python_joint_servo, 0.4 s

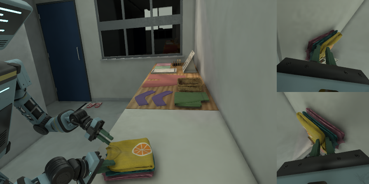R joints 33 19 -26 113 -152 52 -76, 532 -83 64, 69 54 -49, -56 -3 -83, 19. L joints 30 20 -26 116 -157 52 -70, 524 96 67, 73 -49 -48, 56 3 83, 18. Torso joints 446. Base. Camera 606 -664 556, 10 94 -31, 99 -13 -7
right.servo_j([0.569, 0.331, -0.461, 1.965, -2.652, 0.899, -1.327])
right.gripper.move(0.019)
left.servo_j([0.527, 0.347, -0.453, 2.021, -2.741, 0.899, -1.220])
left.gripper.move(0.018)
torso.move(0.446)
base.move(0.000, 0.000, 0.000)

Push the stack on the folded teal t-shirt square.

right.servo_j([0.555, 0.344, -0.431, 2.026, -2.625, 0.988, -1.305])
left.servo_j([0.517, 0.369, -0.437, 2.083, -2.717, 0.978, -1.189])
